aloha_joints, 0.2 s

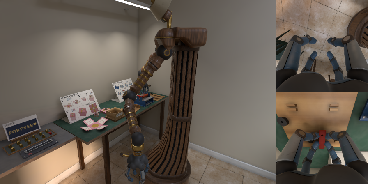R joints 41 45 73 57 -43 -78 -111, 284 -883 43, 0 0 -100, 97 25 0, 29, tips 0 -25 177, 24 2 177, 2 23 176, -24 -2 176. L joints 15 41 101 81 -42 -76 13, 257 738 -2, 0 0 -100, 52 -86 0, 59, tips 0 40 179, 39 0 179, 0 -39 179, -39 0 179. Torso joints 575. Base. Camera 190 1549 826, 8 -95 -30, -100 -8 0
[0.269, 0.723, 1.769, 1.414, -0.733, -1.326, 0.229, 0.30, 0.000, 0.040, 0.179, 0.039, 0.000, 0.179, 0.000, -0.039, 0.179, -0.039, 0.000, 0.179, 0.719, 0.780, 1.270, 0.998, -0.755, -1.358, -1.931, 0.15, 0.000, -0.025, 0.177, 0.024, 0.002, 0.177, 0.002, 0.023, 0.176, -0.024, -0.002, 0.176, 0.575, 0.000, 0.000, 0.000]

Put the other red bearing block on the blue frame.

[0.270, 0.723, 1.768, 1.413, -0.733, -1.325, 0.229, 0.30, 0.000, 0.040, 0.178, 0.040, 0.000, 0.178, 0.000, -0.039, 0.178, -0.040, 0.000, 0.178, 0.715, 0.781, 1.270, 1.009, -0.754, -1.367, -1.934, 0.07, 0.000, -0.019, 0.174, 0.014, -0.004, 0.172, -0.002, 0.015, 0.172, -0.016, 0.003, 0.172, 0.575, 0.000, 0.000, 0.000]
